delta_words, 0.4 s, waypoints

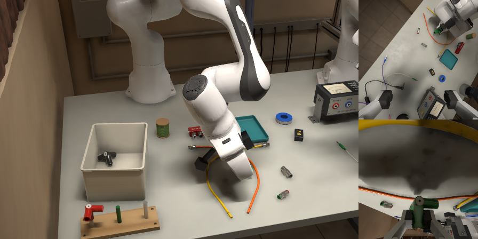R 159 709 871, 46 88 8, -17 0 99, 15. L 470 459 888, -43 90 -5, -71 -30 63, 80. Camera 759, -1 55 84, 100 1 0

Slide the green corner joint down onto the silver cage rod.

R left 59 up 28 near 32 tipnear 5 ccw 7 tipleft 23 close 15 L right 0
